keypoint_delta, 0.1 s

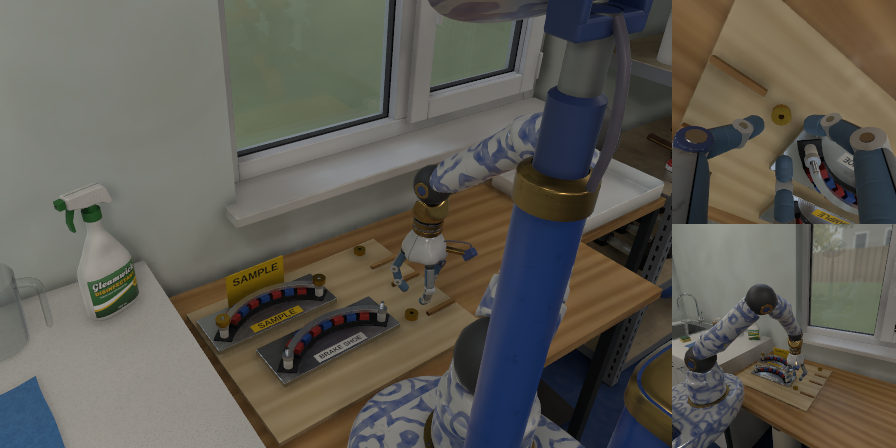R 184 804 975, -2 100 0, -76 -1 -65, 43, tips 0 -29 146, 26 15 147, -26 15 146. Base. Camera 905, 1 55 83, 100 -1 0

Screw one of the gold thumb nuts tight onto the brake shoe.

R509520503504500505501501494t500500500m500500500 B500500500
